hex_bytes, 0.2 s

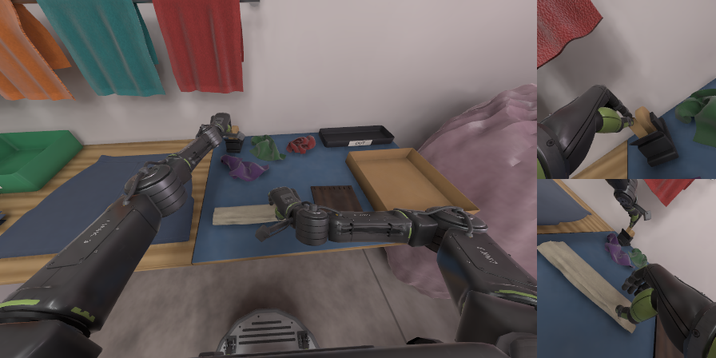R 23 492 335, -11 95 29, -31 -31 90, 31, tips 15 23 125, 21 70 125, 4 70 126, -13 71 122, -27 73 109. L -177 432 726, 2 78 62, -4 62 -78, 0, tips 13 -41 125, 16 -53 126, 6 -45 63, -10 -43 56, -22 -41 51. Base. Head -3 46. Camera 1344, 0 72 69, 100 0 0

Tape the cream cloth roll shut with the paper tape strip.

800800800800800800AC0800800800800800800800800800800800800800800800807804801800800800FFF800800800800800800800800800800800800800800800800800800800800
